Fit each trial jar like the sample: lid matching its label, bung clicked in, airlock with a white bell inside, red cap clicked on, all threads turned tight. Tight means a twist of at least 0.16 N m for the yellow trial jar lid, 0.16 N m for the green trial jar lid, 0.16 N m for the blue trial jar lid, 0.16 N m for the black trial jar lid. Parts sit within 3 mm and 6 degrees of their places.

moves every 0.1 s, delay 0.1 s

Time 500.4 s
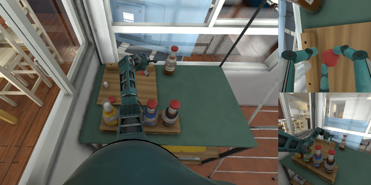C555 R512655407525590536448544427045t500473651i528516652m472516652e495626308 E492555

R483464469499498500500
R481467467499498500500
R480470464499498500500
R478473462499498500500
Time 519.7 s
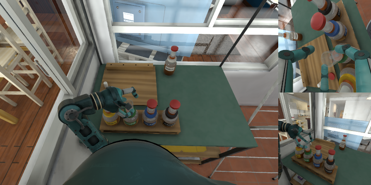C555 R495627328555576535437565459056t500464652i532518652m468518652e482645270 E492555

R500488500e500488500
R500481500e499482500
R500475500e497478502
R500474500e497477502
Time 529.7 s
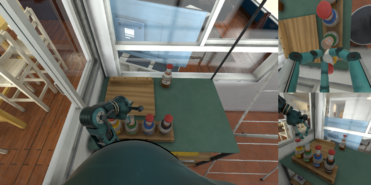C555 R489650324517596523443529423022t500484651i518510652m482511652e494649261 E492555

R500500501500501500500
hold
hold
hold
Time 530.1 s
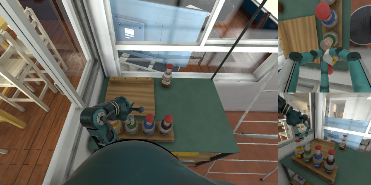C555 R490650324518596523442529424022t500484651i518510652m482511652e494649261 E492555

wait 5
R500500500
hold
hold
hold
R507502507
R514504512500500501500
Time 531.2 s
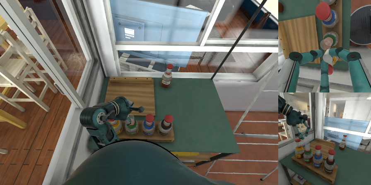C555 R491650326518596523442529424022t500484651i518510652m482511652e494649262 E492555

R513506511
R508508507501500501500
R504509504
R501508501
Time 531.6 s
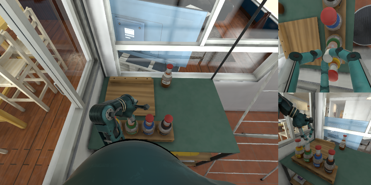C555 R495654329516596523442529424022t500484651i518510652m482511652e497650260 E492555

R500510499
R500512499
R500512500
R500509500
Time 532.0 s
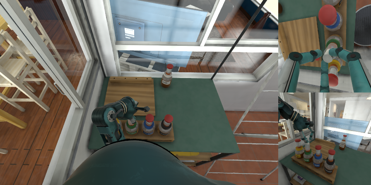C555 R495659329516596524442529424022t500484651i518510652m482511652e499650257 E492555

R500505500
hold
R500500500
hold
hold
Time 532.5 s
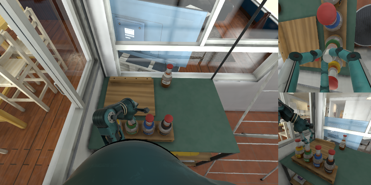C555 R495660329516596524442529424022t500484651i518510652m482511652e499650256 E492555

hold
R500499500t500499500m506497497
Rt500496500i498499498m502499498
R500499500t500491502i504502500m497502500
Rt500489502i507504501m494503501
Ri507504501m494503501
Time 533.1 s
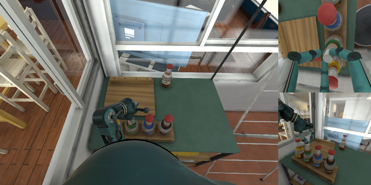C555 R495659329516596524442529424029t500478652i520511652m480512652e499650256 E492555

hold
Ri502501500m498501500
hold
hold
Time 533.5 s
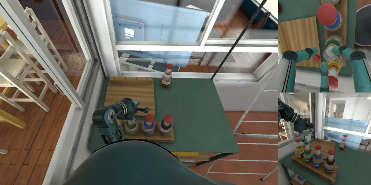C555 R495659329516596524442529424041t500472653i525514653m475514653e499650256 E492555

R500493500t500497500i502501500m498501500
R499486502t500492500i506504500m493504500
R493480510t500490500i508505500m492505500
R486480520
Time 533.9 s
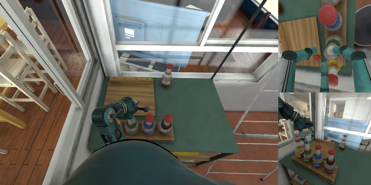C555 R494655330516596524442529424049t500467653i528516653m472516653e496650261 E492555

R479493531499501500500
R474509537
R473522536499501500500
R474529532499502500500
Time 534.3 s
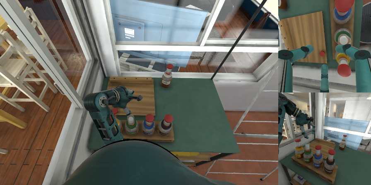C555 R485655343517596522441528424060t500462653i533519653m467519653e489646273 E492555

R476534529500502501500
R477538526500501501500
R478541522500501501500
R479543520500501501500
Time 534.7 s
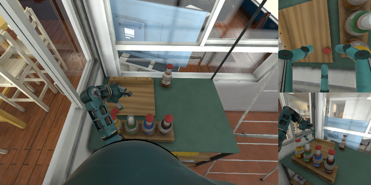C555 R474670356517596520439526425060t500462653i533519653m467519653e484643279 E492555

R480545517500501501500
R482547514500501501500
R484548511500501501500
R486547509500501502500
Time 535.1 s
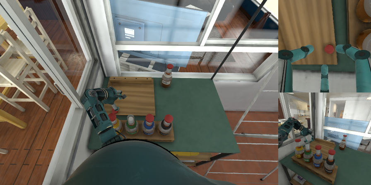C555 R466690363518597518437525426060t500462653i533519653m467519653e480639284 E492555

R490539506
R495527503500500501500
R498514500
hold
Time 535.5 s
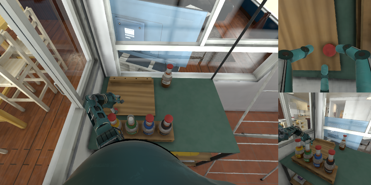C555 R462705365517597518436524427060t500462653i533519653m467519653e476636289 E492555

hold
hold
R502511503
R503522505
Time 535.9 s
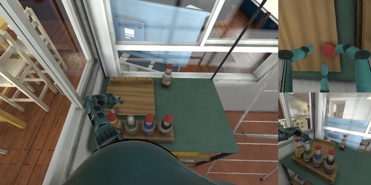C555 R462706365516597518436524427060t500462653i533519653m467519653e476635290 E492555

R503523505
R503518504
R502510502
hold
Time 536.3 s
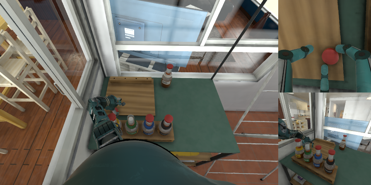C555 R464715367516597518436524427060t500462653i533519653m467519653e473630295 E492555

hold
Rt500503500i497498500m502499500
R500501500t500509500i492496500m507496500
Rt500502499i497498499m502499499
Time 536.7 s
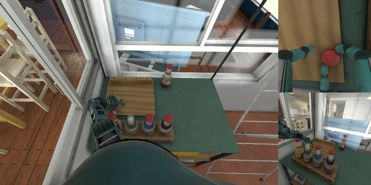C555 R464715367516597518436524427058t500463653i532519653m468519652e473630295 E492555

Rt500505498i493496498m507496498
Rt500506498i491495497m509495497
hold
hold
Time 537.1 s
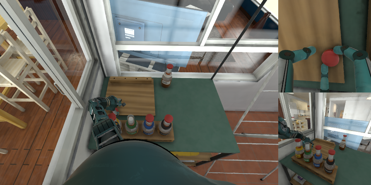C555 R464715367516597518436524427046t500471651i528516652m472516652e473630295 E492555

R499499500
R499495500
R500489500
R501479499
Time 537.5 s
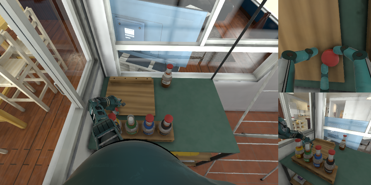C555 R463714367516597518436524427044t500473651i528516652m472516652e474632293 E492555

R501467499
R502457497
R503451494500499500500
R504450491
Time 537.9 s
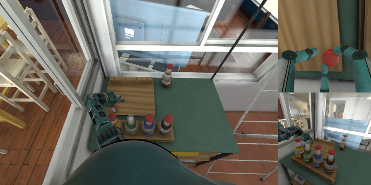C555 R464698366516597518436524427044t500473651i528516652m472516652e479638286 E492555

R505450488500499500500
R507451485
R510453481499499499500
R512456476499498499500
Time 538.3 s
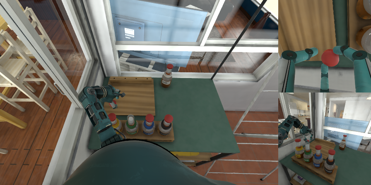C555 R467676360515597519438524426044t500473651i528516652m472516652e482641282 E492555

R513459472
R516464467
R519469463499499499500
R521475460
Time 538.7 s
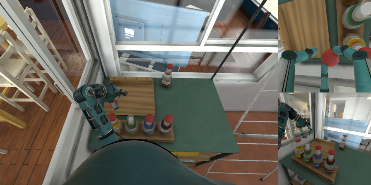C555 R473659347515597519439524424044t500473651i528516652m472516652e485644276 E492555

R522481458499499500500
R526489458
R527498461
R523507474500500499500
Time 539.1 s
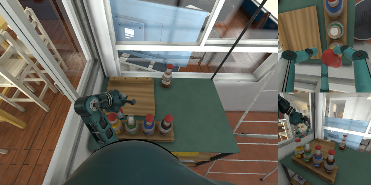C555 R484652328514597520441524423044t500473651i528516652m472516652e492648265 E492555

R517512489
R509509498
R502503501499500500500
hold
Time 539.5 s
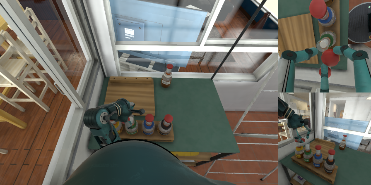C555 R490655324515597520441524423044t500473651i528516652m472516652e496650259 E492555

hold
hold
hold
hold
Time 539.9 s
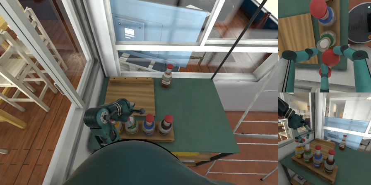C555 R490655324515597519441524423044t500473651i528516652m472516652e496650260 E492555

hold
hold
hold
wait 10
R508502509
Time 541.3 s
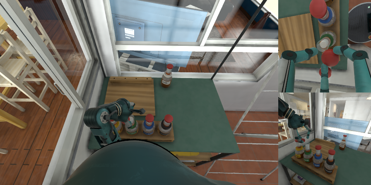C555 R490655324515597519441524423044t500473651i528516652m472516652e496650260 E492555

R516505517
R515507515
R510509510
R505510504
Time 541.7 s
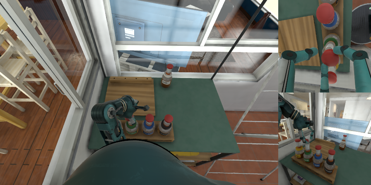C555 R495657329514597519441524423044t500473651i528516652m472516652e497650260 E492555

R501510500
R499509500
R499508500
R500505500
